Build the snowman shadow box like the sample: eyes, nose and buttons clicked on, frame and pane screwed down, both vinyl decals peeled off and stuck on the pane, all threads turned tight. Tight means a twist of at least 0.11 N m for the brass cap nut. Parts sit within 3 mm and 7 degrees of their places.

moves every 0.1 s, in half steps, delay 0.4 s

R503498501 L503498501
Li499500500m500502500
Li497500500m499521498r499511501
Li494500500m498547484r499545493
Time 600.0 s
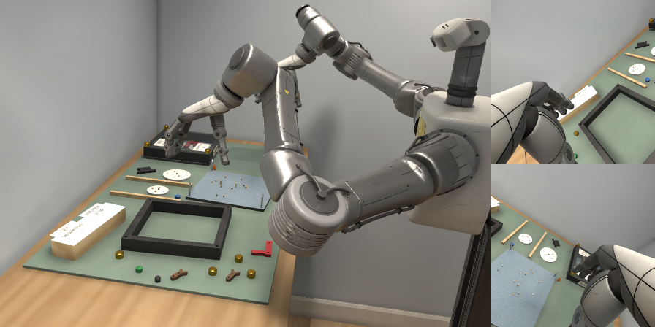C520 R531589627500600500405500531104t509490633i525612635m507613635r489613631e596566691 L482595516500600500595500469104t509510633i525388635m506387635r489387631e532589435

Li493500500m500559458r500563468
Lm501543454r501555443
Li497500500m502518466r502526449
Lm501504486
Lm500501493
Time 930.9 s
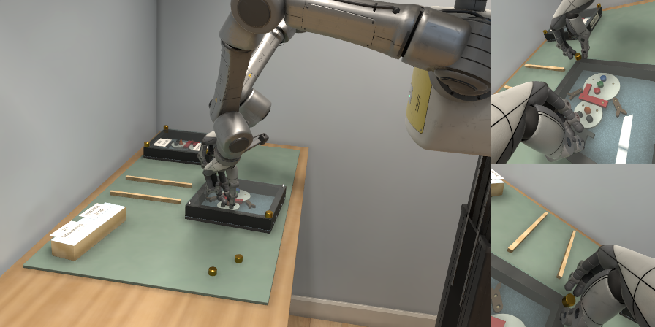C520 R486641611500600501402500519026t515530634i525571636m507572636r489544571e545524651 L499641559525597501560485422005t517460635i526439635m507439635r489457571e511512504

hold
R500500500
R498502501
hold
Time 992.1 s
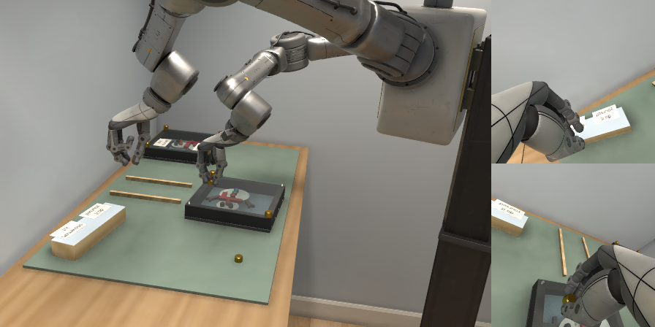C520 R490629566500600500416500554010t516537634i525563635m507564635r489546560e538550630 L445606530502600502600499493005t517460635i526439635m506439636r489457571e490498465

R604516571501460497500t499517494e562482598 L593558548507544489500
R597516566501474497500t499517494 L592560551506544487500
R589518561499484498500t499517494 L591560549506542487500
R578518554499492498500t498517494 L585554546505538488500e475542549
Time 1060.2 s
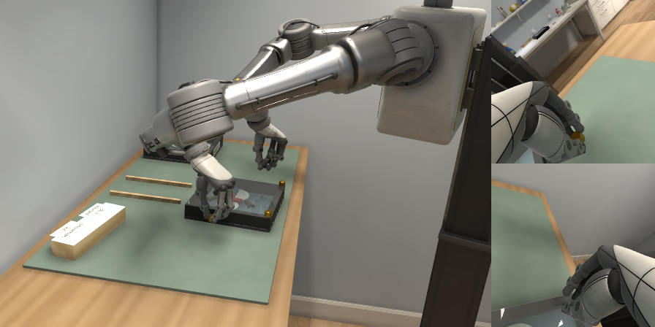C520 R522631600488599501571508570005t517540634i525561635m507561635r489543572e542542646 L489640535500600499406500534009t516465635i526440636m507439635r488454561e486562472

R488502503498424504500e509478523 L482492529501420502500t500479493
R487504505498422504500 L481492532501420502500t500479493
R488504503496422505500 L481492534502418503500t500479493
R488502503495422503500 L479494535502418503500t500479493
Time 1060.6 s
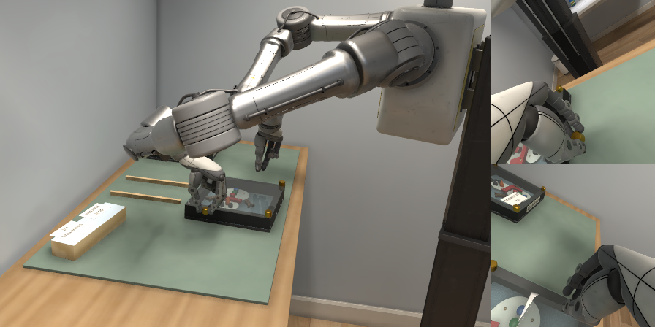C520 R518632600486599493518509598005t517540634i525561635m507561635r489543572e541534645 L484638542500600499404500473009t516465635i526440636m507439635r488454561e490564465

R487502501497422502500 L477496536501420502500t500479493
R485504502497422502500 L477498539501422502500t500479493
R483506503494422501500 L478502538502430503500t500479493
R483506503493422500500e521466527 L482506533502442503500t500479493
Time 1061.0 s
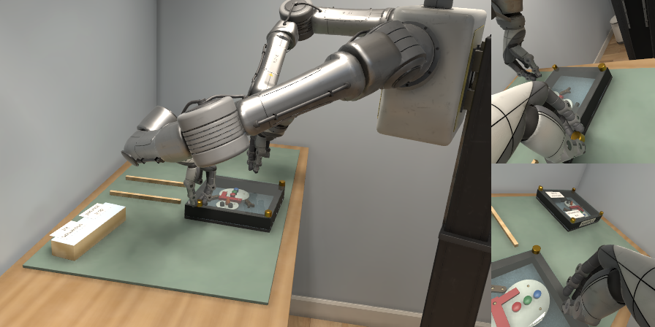C520 R515633600491598484459511590005t517540634i525561635m507561635r489543572e544528651 L479637549500600499438499422009t516465635i526440636m507439635r488454561e494564457

R483506503493424500500e514462515 L492508521502464503500t500479493
R482506501496424500500e502462496 L500504507502486503500t500479493
R481512499495422499500e487460470 Lt500479493
R483514498495426499500e473464446 Lt499479493
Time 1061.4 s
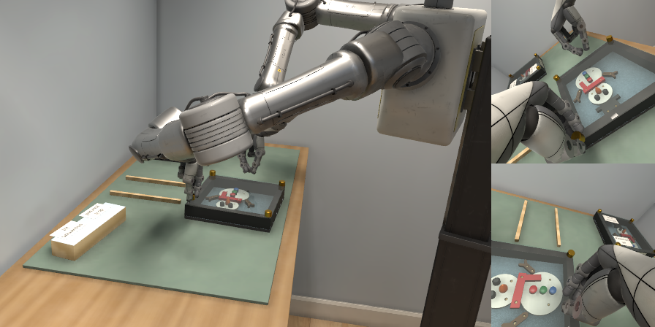C520 R512635600503598479414513550005t517540634i525561635m507561635r489543572e549520657 L473637557501600499489499401009t516465635i526440636m507439635r488454561e493561457

R488506500496452500500 Lt499479493
R497502502497480499500 Lt499479493
R500500504499494498500 Lt499479493
Lt499479493
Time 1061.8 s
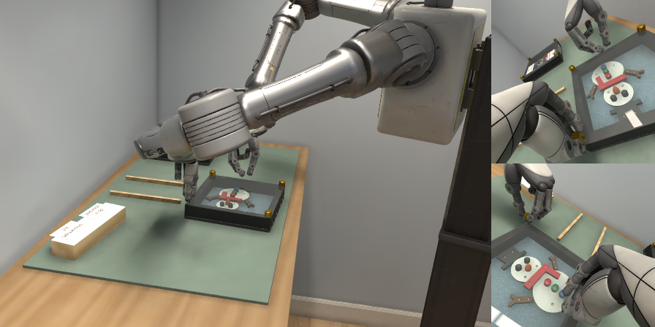C520 R508638600516597482401515492005t517540634i525561635m507561635r489543572e546512652 L472638559500600500501500400009t516465635i526440636m507439635r488454561e493560457

R502498499 Lt499479493
Lt499480493
Lt499480493
Lt499479493
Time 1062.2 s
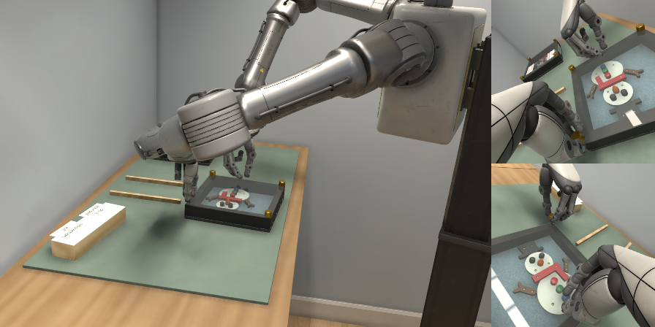C520 R507638600520597483404516476005t517540634i525561635m507561635r489543572e545510648 L472638559500600500500500400009t516465635i526440636m507439635r488454561e493560457

R503504501 L504500502t499478493i497512496
R504512500 L504504507t499478493
R504516500 L504508507t499478493
R503514501 L502508503t499478493i498512495
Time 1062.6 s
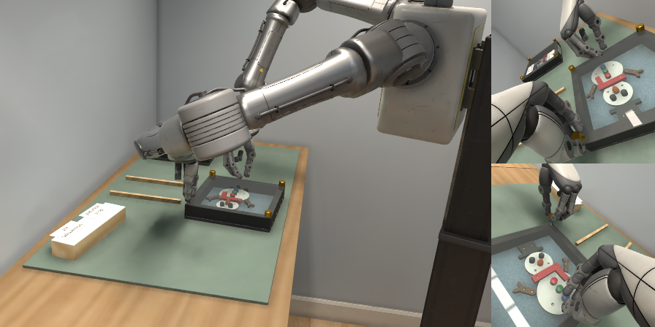C520 R507638600520597483404516476005t517540634i525561635m507561635r489543572e545510648 L472638559500600500500500400009t516465635i526440635m507439635r488454561e493560457

R503510501 L503506501t499478493
R503506501m500500501 L503502501t499478493
R505506501 L504504500t499478492
R505506501 Lt499478493i497510496
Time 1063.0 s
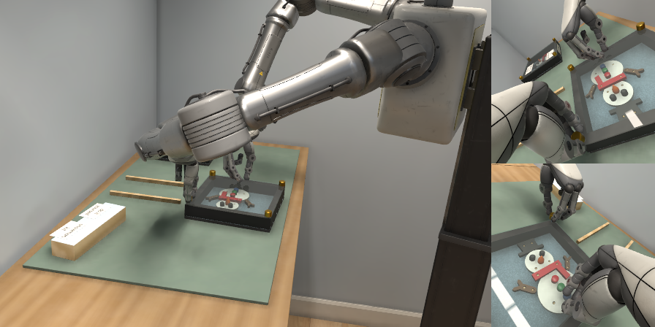C520 R507641600520596483404516476005t517540634i525561635m507561635r489543572e544513648 L472640560500600500500500400009t516465635i526440636m507439635r488454561e493562458

Rm501503503 L504504502500510500500t499478493
Rm501504503 L504504502500528500500t499478493
Rm501505504 L504504500499550498500t499478493
Rm500506504 L504502500497570499500t499479493i497512495
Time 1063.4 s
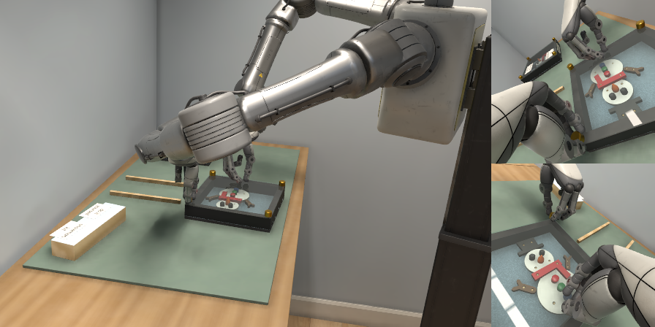C520 R507642600520597483404516476004t517540634i525561635m506558633r489543572e544514649 L472641560499600500500500400009t516465635i527441635m507440635r488454561e493562458

Rm500507504 L504498500498586501500t498480493
L504500500500600500500t498480493
Rm500508504 L504498500500610500500t498480493i496512495
Rm500509505 L504498500498612501500t498480493
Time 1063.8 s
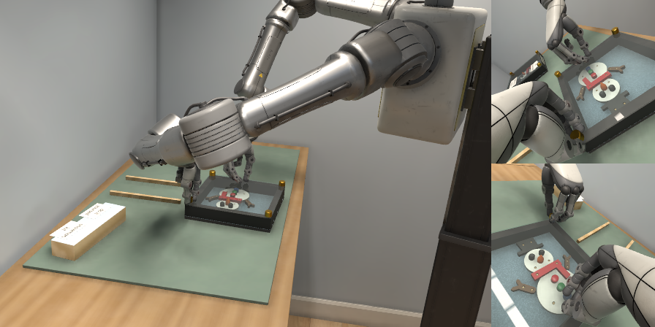C520 R507642600520597483404516476003t517540634i525561635m507558634r489543572e544514649 L472642560500600500465500406008t516464635i527440636m507440635r488454561e492567463

L503498498498614501500t498479493
Rm501510505 L503498498497614502500t498479493
Rm501511505 L503498498497612502500t498479493
L502498499497612502500t498479493
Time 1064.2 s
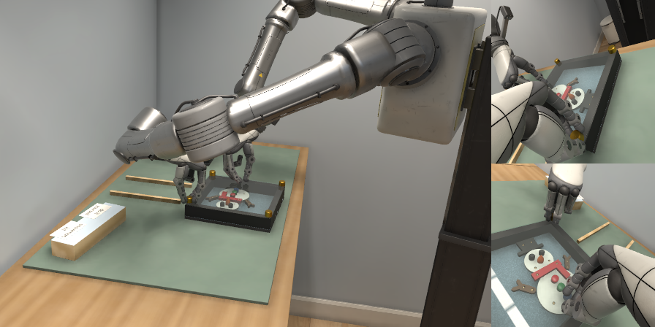C520 R507642600520597483404516476004t517540634i525561635m506558634r489543572e544514648 L473642560500600501408500460008t516465635i526441635m507440635r488454561e486568482

Rm501512505 L502498499497614502500t498479493
L501498497497614502500t498479493
Rm501513506 L501498497497614502500t498479493
Rm501513506 L500496500498612501500t498478493
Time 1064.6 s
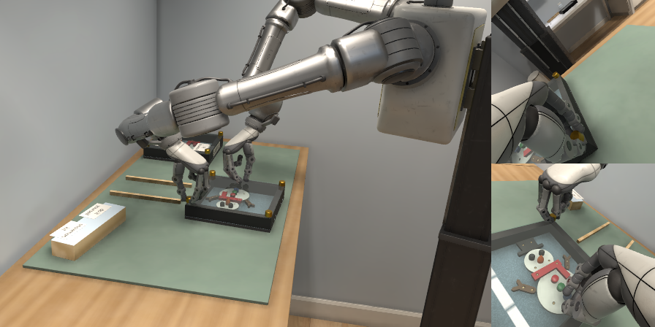C520 R507642600520597483404516476004t517540634i525561635m507558634r489543572e544514648 L473642560500600501410499544008t516465635i526441635m507440635r488454561e482563502

L500496500498614501500t498478493
Rm501514506 L500498500498614501500t498478493
L500496500498612501500t498478493
Rm501515506 L500496500500610500500t498478493
